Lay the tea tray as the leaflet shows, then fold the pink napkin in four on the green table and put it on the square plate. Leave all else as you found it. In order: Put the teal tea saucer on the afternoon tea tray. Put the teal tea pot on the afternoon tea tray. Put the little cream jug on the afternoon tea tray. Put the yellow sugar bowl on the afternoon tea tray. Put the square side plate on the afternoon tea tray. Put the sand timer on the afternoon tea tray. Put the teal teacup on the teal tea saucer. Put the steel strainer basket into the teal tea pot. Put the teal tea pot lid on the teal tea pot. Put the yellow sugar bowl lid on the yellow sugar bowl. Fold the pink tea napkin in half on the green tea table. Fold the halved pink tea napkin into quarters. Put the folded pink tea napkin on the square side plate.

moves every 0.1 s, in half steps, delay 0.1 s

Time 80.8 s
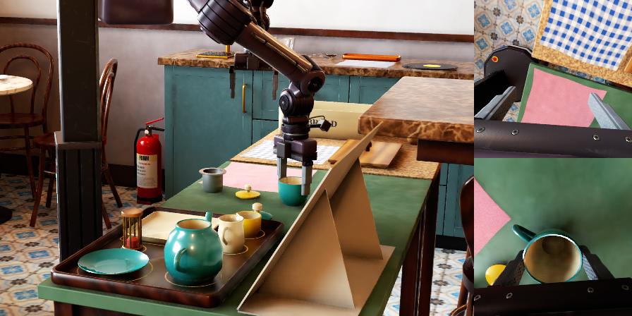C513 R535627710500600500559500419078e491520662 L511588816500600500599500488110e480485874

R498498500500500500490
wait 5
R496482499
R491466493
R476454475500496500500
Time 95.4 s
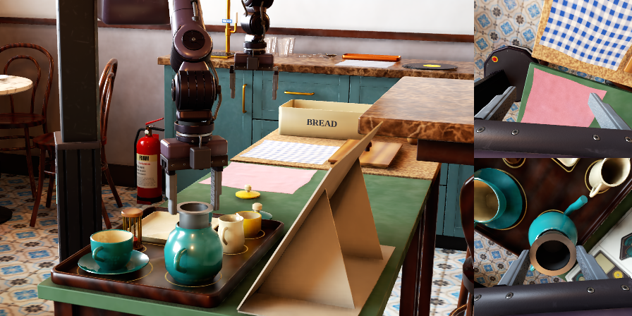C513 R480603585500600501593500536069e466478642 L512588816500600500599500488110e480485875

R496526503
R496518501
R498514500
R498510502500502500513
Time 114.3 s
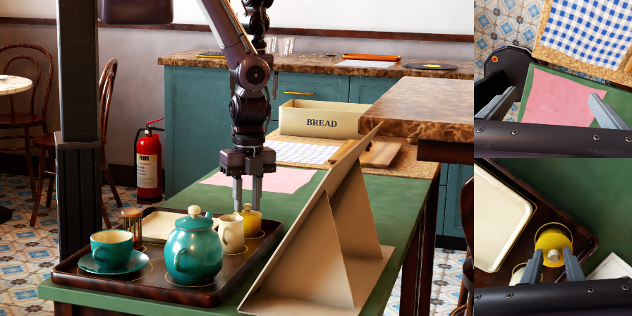C513 R505620648500600500593500536030e470484643 L512588816500600500599500488110e480485874

R496450527500506500500e477470497 L511530488500504500460
R495450551500510500500 L513532488500506498500
R492462578500514500500 L511532488500506498500
R493476596500516500500 L512532486500506500460
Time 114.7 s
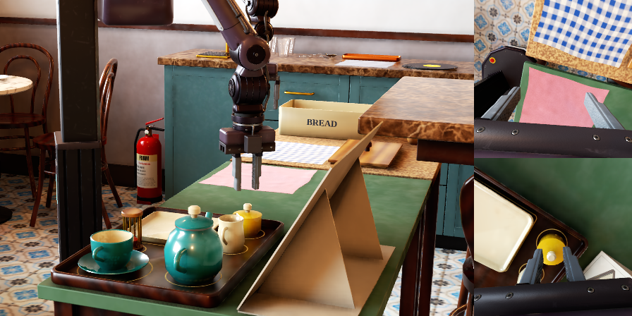C513 R505609655500600500595500530033e466477642 L514595813500600500599500484091e483489871

R496486603500518500500 L510534487500506500460
R498492605500522500500 L512532486500506498471
R498498605500522500500 L510530487500506498500
R500502605500522500500 L511528488500508500500
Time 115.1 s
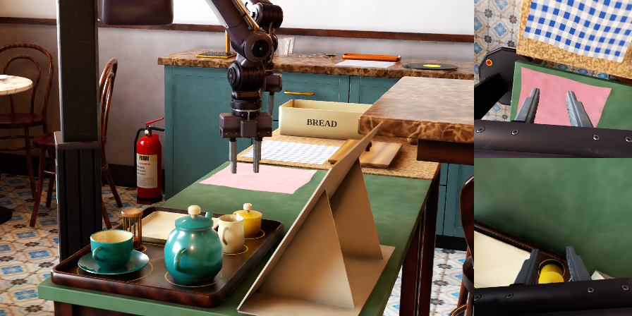C513 R504607679500600500599500515040e468480643 L518603810500600500598500479040e487494866

R498504605500524500500 L510530487500508500500
R498506605500524500500 L512530486500506498500e514514470
R498512605500524500500 L510530487500506498500
R498516605500524500500 L510530487500506500500
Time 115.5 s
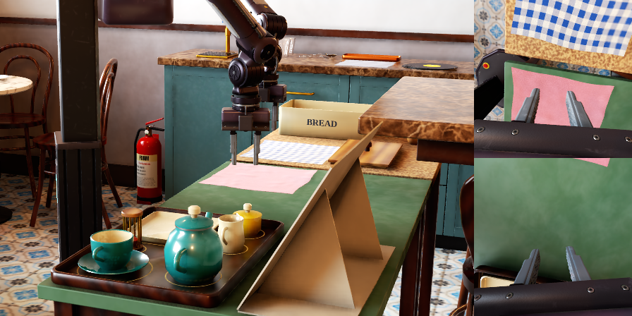C513 R505608702500600500600500497040e477494645 L521609807500600500597500474040e489497860

R498518603500524500500e559580551 L510530487500506500500
R498520603500522500500 L510530487498506498500
R497524601500520500500 L511530490500506498500
R495530600500520500500 L507530491500506500500
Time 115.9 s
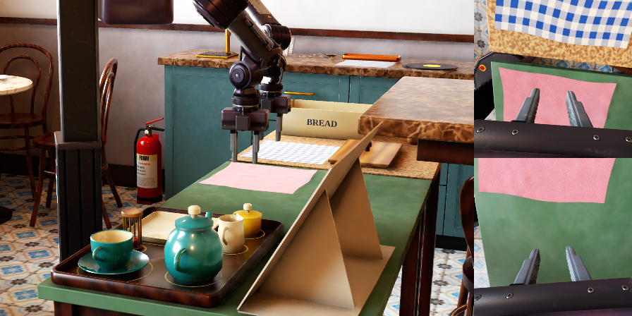C513 R505613725500600500598500480040e489511656 L524617804500600500595500469040e491502854

R496534589500518500500 L505530491500504500500
R496538575500514500500 L503530494500504500500
R497542551500510500500 L502526498
R496542527500506500500 L498524500500502498500
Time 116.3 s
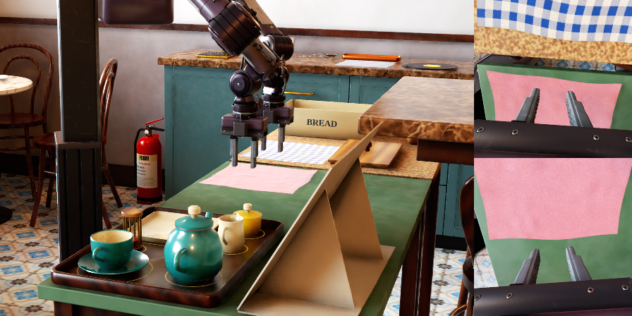C513 R504622743500600500595500468040e496527671 L525624802499600500594501466040e492506849

R497536510 L498524500
R498526502 L498522500
R498514498 L496512499
L498502500
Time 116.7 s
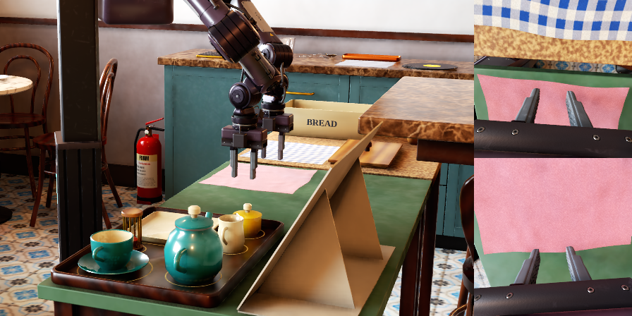C513 R504629745500600500594500466040e496531676 L525629802500600500594500465040e491510847

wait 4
L498498502
hold
hold
R500512502 L498512502
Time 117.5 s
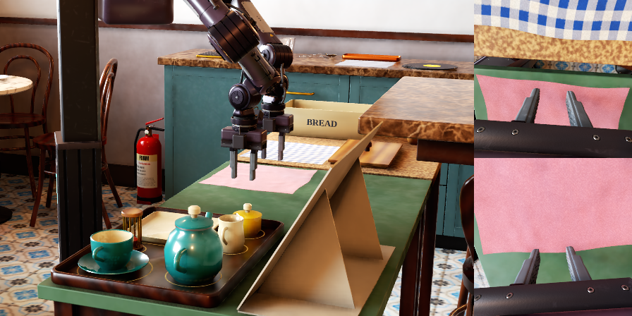C513 R504629745500600500594500466040e496531675 L525629802500600500594500465040e491510846

R502524500 L498526502
R500524500 L496526503
R498518500500500498500 L498518500
R498510500 L496510501
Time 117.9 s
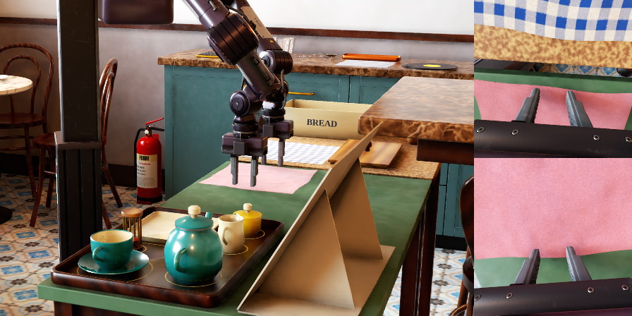C513 R505634745500600500594500466040e495532676 L526634802500600500594500466040e491513845

Re507498505
L498498502500498500500
hold
hold
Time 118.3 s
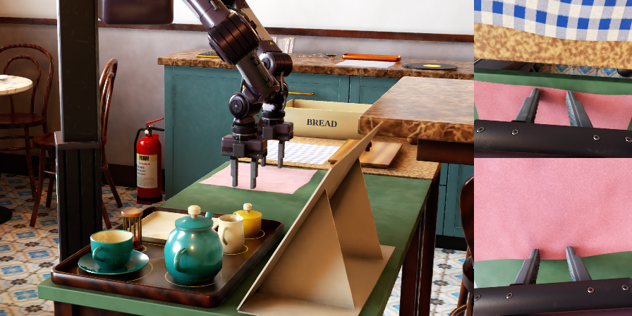C513 R505635745500600500594500466040e496532677 L525635802500600500594500466040e491514844

R498500500 L498500500
R498502500 L498504500
L496506503
R498502502 L496508503
R498504502
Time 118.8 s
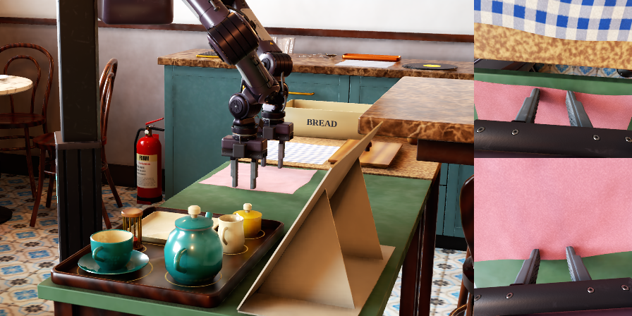C513 R505635745501600500594500466039e496532677 L525635802500600500594500466040e491514844

R498504502500500500492 L496506503500500500492
R498504500
R498504500500500500490 L498506502500500500490
hold
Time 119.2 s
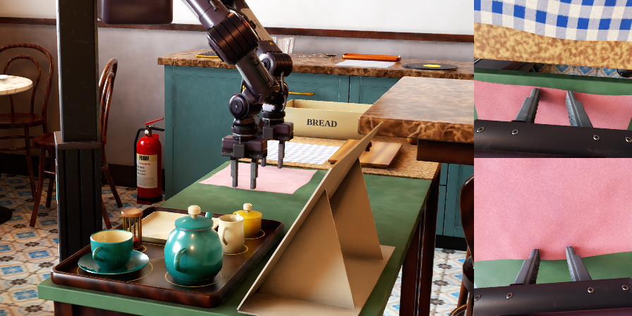C513 R505635745500600500594500466038e496532677 L525635802500600500594500466039e491514844

R498504500500500500490 L496506503500500500490
L496506503500500500490
R498504498500500500490 L496506503500500500490
R498504500500500500490
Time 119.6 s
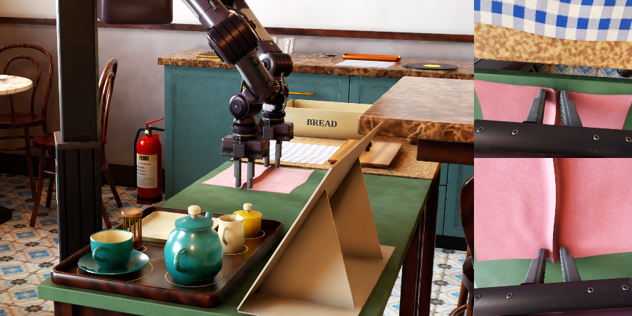C513 R505635745500600500594500466014e496532677 L526635802500600500594500466015e491514844

R498504500500500500496 L496504503500500500494
hold
R496504499 L497506504
L496506503
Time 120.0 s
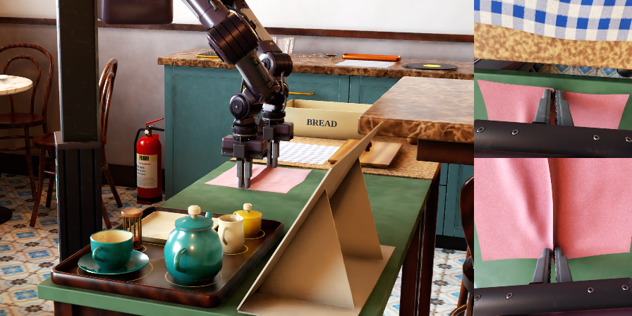C513 R505635745500600501594500466006e496532677 L526635802500600500594500466006e491514844

R498504500
hold
L496506503500500500506
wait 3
L496506503500500500506
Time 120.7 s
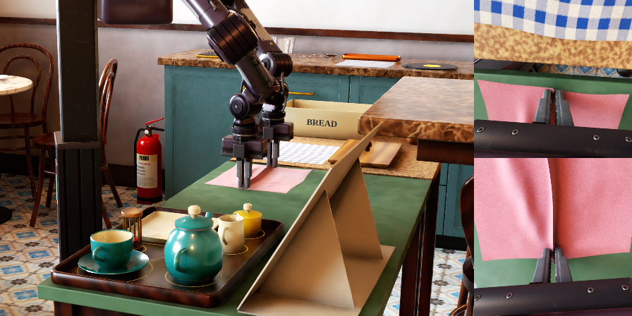C513 R505635745500600500594500466006e496532677 L526635802500600500594500466008e491514844

L496506503500500500497
hold
L494506503500500500497
L494506503500500500504
hold
L496506503500500500509
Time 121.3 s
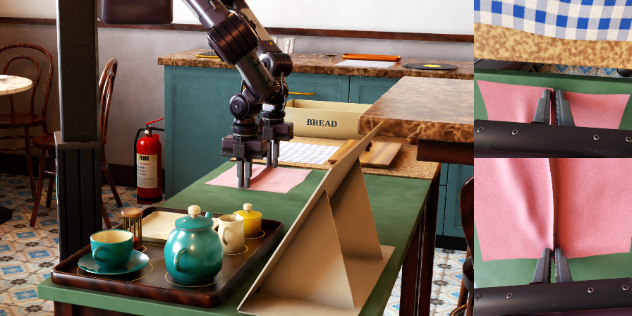C513 R505635745500600500594500466006e496532677 L525635802500600500594500466008e491514844

R498502500500500500495 L498504502500500500490
R498500500 L498502502
R498498500
L496500503
hold
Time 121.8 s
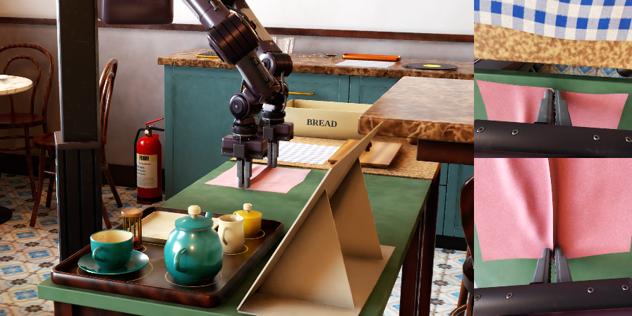C513 R505635745500600501594500466006e496532677 L526635802500600500594500466002e491514844

hold
hold
hold
R494482503498500500500 L494484501
R490464503 L488466504
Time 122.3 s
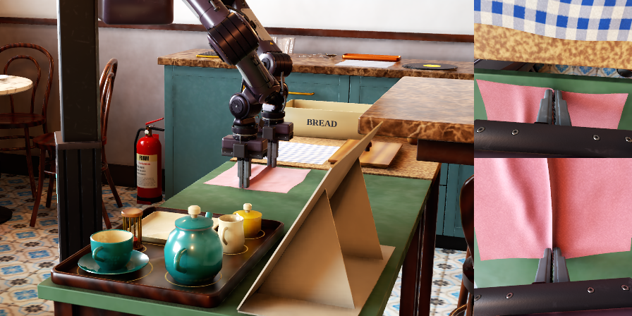C513 R505635745500600501594500466002e496532677 L525635802500600500594500466002e491514844

R482446504 L482444504
R473432508 L473430506
R463424511 L461424509498500502500
R453422514498498500500e524486511 L449424513498498502500e491452550
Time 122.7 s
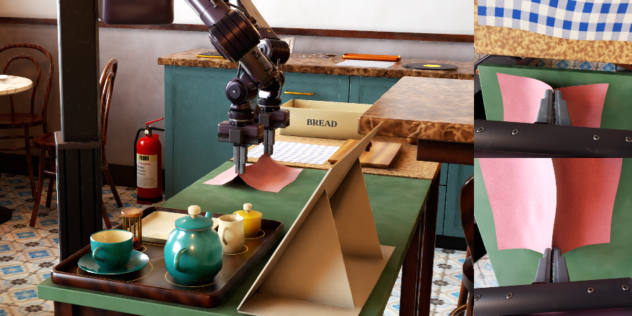C513 R501624746500600500594500466002e496530675 L522624803500600500594500466002e490507852

R446428515498496500500e541476523 L438428516
R438438516e549472534 L432438517500496500500
R430450518498496500500e549480546 L424452518
R428464518500494500500e542488555 L418464521500496502500
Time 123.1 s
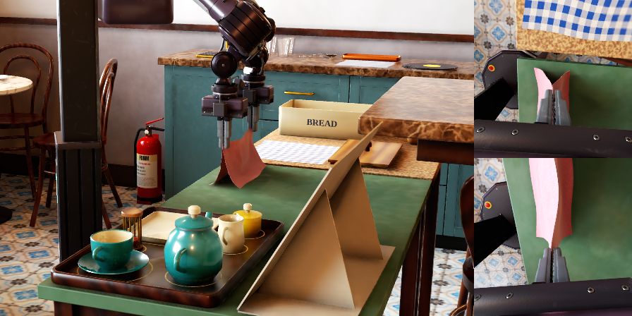C513 R490608749500600500594500467002e503525678 L509608806500600499595500468002e487497864

R438482516e533494552 L428480518500496502500
R453494510498498500500e526496547 L447494513500496500500
R474498505e516498526 L473500506
R492500501500498502500e503498506
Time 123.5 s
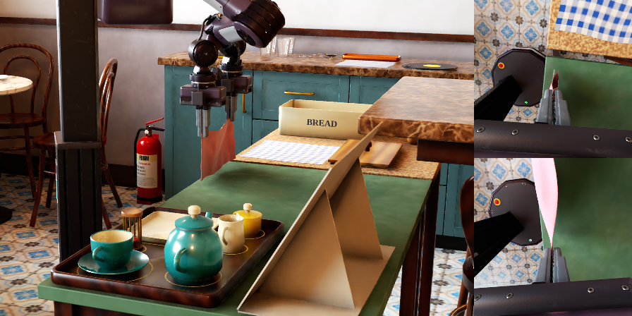C513 R477603752501600499595499470002e511524689 L494603810500600499596500471002e482495872

hold
hold
hold
hold
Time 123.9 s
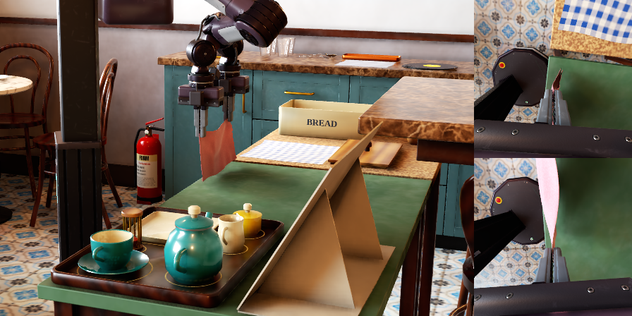C513 R476603752500600499596500471002e511524690 L493603810500600499596500471002e481495872

R496500501
hold
hold
hold
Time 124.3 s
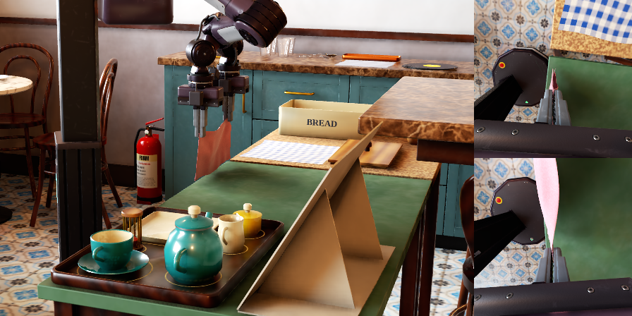C513 R476603753500600500596500471002e511524690 L493603810500600499596500471002e481495872

R509516495e503486490 L511516494502500502500
R525532491500500502500e505476477 L525532491
R541536486503500506500e496474458 L538536485503500506500
R550534483505500509500e489474449 L550534483503500510500
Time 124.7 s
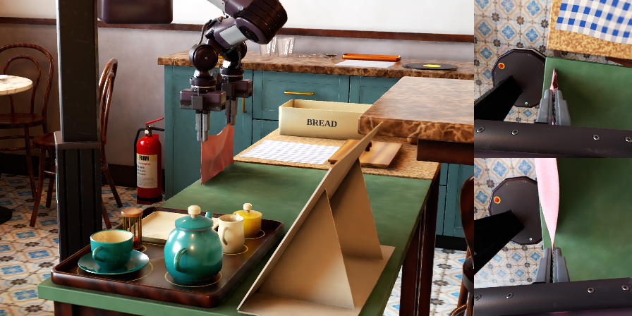C513 R478607752499600499596501471002e512521688 L496607809499600500596501471002e483497869

R556528482506500513500e483478450 L554530483504500514500
R556524482506500515500e482486458 L554526483504500516500
R554528483506500513500 L554526481504500514500
R552532483504500512500 L552532483503500510500
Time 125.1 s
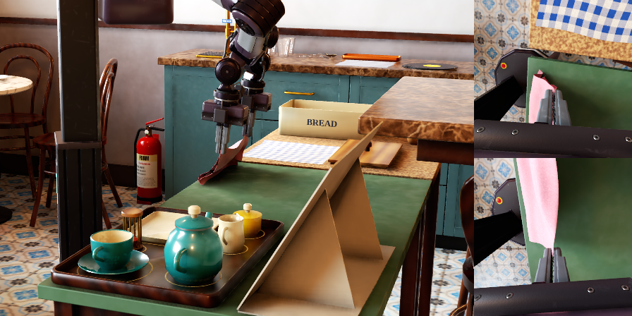C513 R491614748489599503595511471002e508517678 L508614805488599503595512471002e490502857

R550536485501500508500 L552536485503500506500
R548540485 L549540487
R547542486 L547542488
R543542486 L543544488
